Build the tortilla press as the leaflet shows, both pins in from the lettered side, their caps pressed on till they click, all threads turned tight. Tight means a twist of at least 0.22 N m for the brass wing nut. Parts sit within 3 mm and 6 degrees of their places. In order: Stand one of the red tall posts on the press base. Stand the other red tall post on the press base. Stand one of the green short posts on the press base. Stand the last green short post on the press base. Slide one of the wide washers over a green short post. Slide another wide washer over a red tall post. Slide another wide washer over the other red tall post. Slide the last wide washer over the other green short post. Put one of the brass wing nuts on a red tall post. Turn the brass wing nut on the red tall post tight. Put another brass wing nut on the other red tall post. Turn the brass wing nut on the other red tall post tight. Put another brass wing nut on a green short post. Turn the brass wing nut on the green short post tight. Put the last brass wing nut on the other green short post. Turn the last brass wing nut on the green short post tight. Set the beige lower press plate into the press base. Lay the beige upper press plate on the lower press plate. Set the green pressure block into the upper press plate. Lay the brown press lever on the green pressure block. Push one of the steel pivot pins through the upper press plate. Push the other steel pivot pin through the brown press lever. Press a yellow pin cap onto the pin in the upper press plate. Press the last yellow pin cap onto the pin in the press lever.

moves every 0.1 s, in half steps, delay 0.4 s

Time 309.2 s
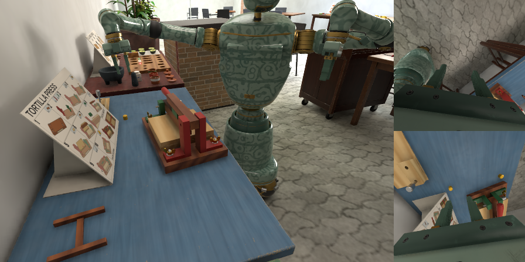C531 R412569504514596475597491521035e439534578 L615568459488598485439481423060e686538493

R458562502487520509500
R483558491
R495536488
R501516490500500502500
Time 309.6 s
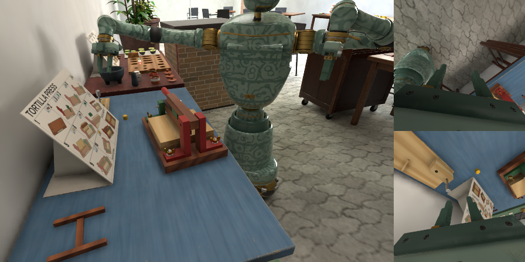C531 R387570508489585448597498476035e438542591 L615568459488598485439481423060e686538493

hold
hold
hold
hold
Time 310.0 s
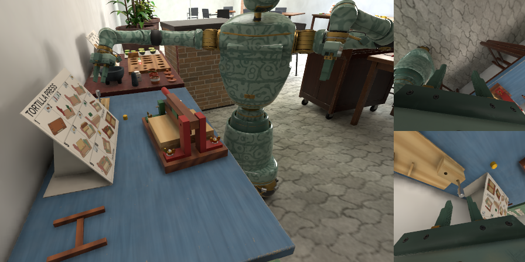C531 R381581508481581445594499467035e438546593 L615568459488598485439481423060e686538492

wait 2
R501514490
R502528478502498500500
R498534474
R494532477
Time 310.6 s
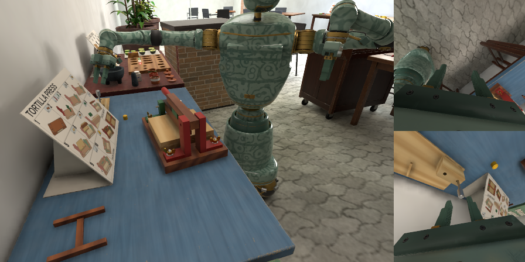C531 R381581507481581445594500466035e438546593 L615568459488598485439481423060e686538492

R494530481
R495526484
R497514490
R498504496
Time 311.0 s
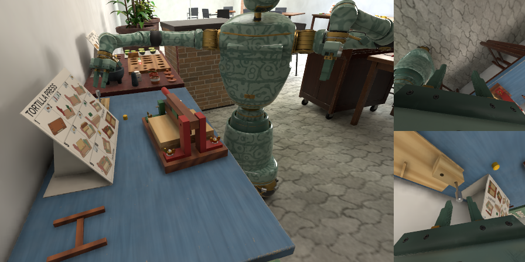C531 R381586503481582445594500467035e437546589 L615568459488598485439481423060e686538492

hold
hold
R500498502500500500465
hold
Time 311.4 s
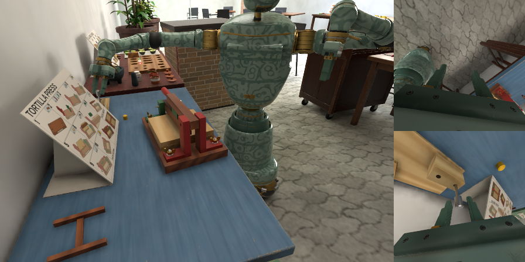C531 R380592500481582445594500467035e437547585 L615568459488598485439481423060e686538492

hold
R502498500
hold
hold
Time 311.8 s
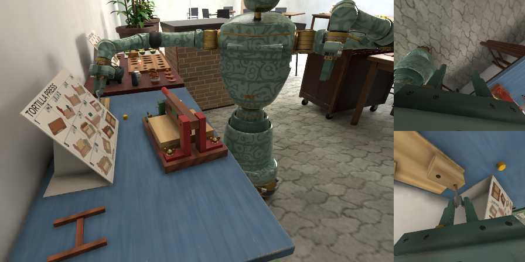C531 R380592500481582445594500467017e437547585 L615568459488598485439481423060e686538492

R500488500
R500472500e500484498
R500446502
R502422500
R512402497502498500500
R529392488504494500500
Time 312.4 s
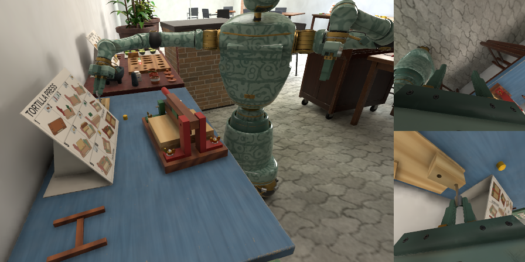C531 R380591500481582445594500467016e437547585 L615568459488598485439481423060e686538492

R562414473512488503500
R594448458518480504500
R613478449524474506500
R619496448525468508500
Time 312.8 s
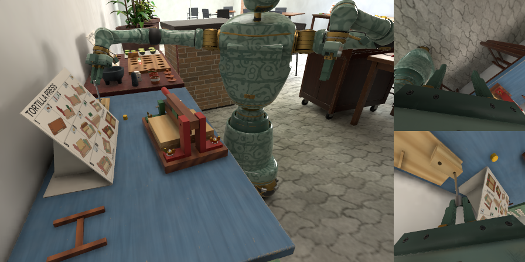C531 R381576500481582446595500468017e438542584 L615568459488598485439481423060e686538492

R621504448527464512500e512468459
R619506448529462514500
R619504448531460517500
R617506448530458521500
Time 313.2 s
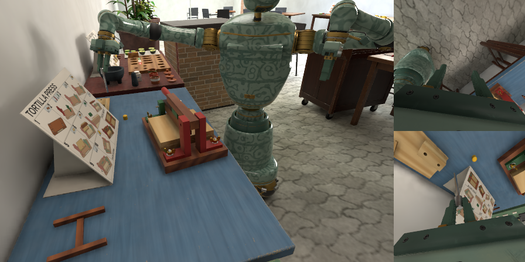C531 R398564492485587453598506480017e439536580 L615568459488598485439481423060e686538492

R615504447530456525500
R615502449528456526500
R615500447526456528500
R613500445523454532500
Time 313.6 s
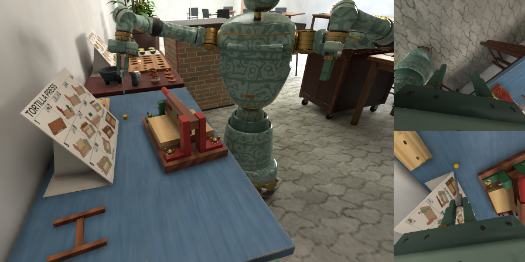C531 R422565482486594468598518509017e442529569 L616568459488598485439481423060e686538493

R611498445521452534500
R609498445519452536500e581462419
R611496443515454537500
R611496441511454539500
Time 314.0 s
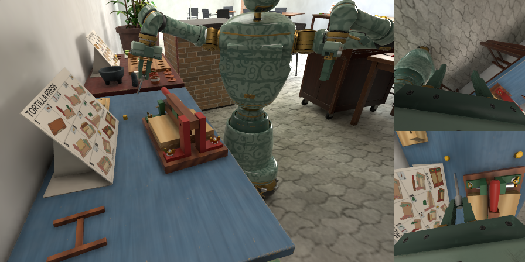C531 R446566471475595482585531544017e450521552 L615568459489598485439481423060e686538492

R611496441509456539500
R611496441505456539500
R614494439501458536500
R614494437499458534500
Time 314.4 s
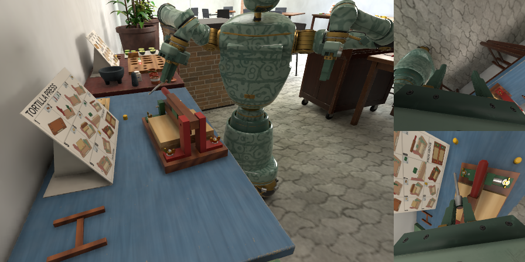C531 R469566459456588484555541573017e467514535 L615568459489598485439481423060e686538492

R614492437495462532500
R616492440493464532500
R616496440492466527500
R611508441492470523500
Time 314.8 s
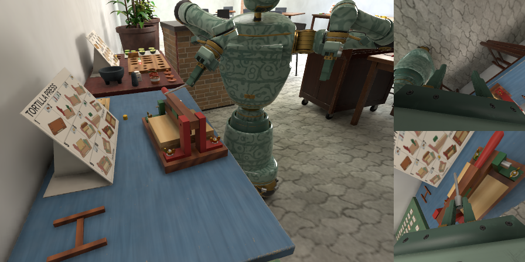C531 R492566446440574471516547587017e487512522 L616568459489598485439481423060e686538492

R592542452492476519500
R567574464493482515500
R530584476495488508500
R497574486
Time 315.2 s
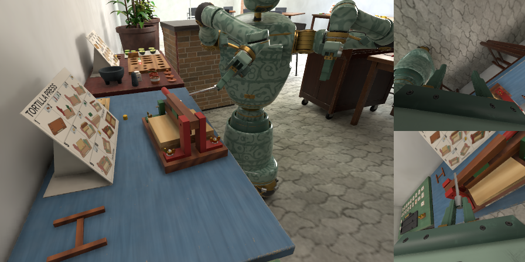C531 R517565433435559452482549585017e509515515 L616568459488598485439481423060e686538492

R477544490
R473516492
R482500496
hold
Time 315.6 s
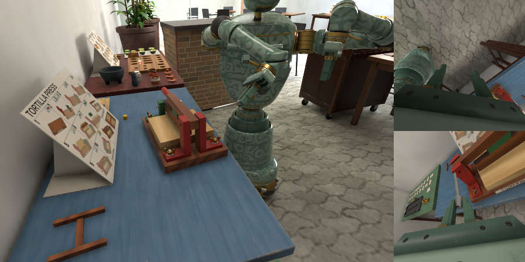C531 R532578425436549441465550580017e523528510 L616568459488598485439481423060e686538492

hold
hold
hold
hold
